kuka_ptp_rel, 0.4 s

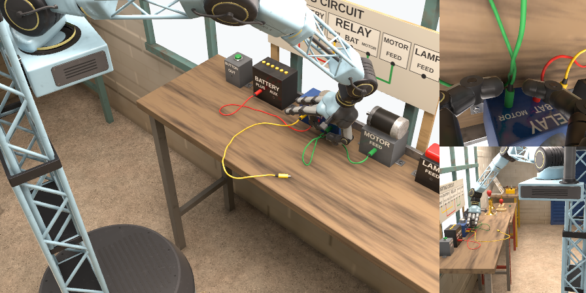R joints 48 80 30 69 -18 53 -134, 718 -313 42, -7 38 -92, -32 87 38, 23, tips 0 -24 158, 30 123 158, 0 22 160, -30 124 158. Torso joints 772. Base. Camera -112 -1284 1114, 33 68 -66, 87 -49 -7

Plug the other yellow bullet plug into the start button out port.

PTP_REL {A1 3.64, A2 -8.72, A3 -2.22, A4 13.82, A5 1.03, A6 -9.62, A7 7.23}
GRIP(24.3)
